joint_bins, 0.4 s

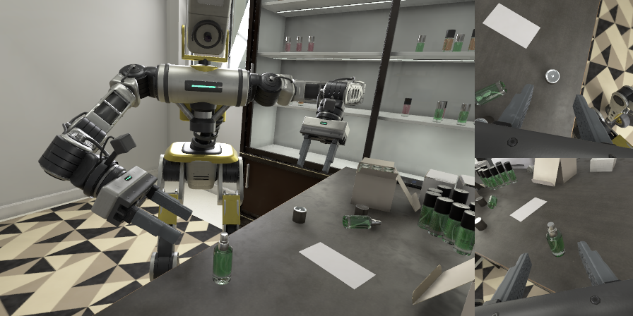R joints 58 17 -40 54 -83 68 -67, 616 -33 850, 18 87 -46, 98 -20 0, 65. L joints 43 92 -42 130 -86 60 -3, 380 285 887, 38 -34 -86, -67 -75 0, 56. Torso joints 303. Camera 1047 4 1088, -96 12 -27, 11 99 6

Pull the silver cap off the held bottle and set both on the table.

129 130 128 130 129 130 130 150 128 128 128 128 128 128 128 130 128
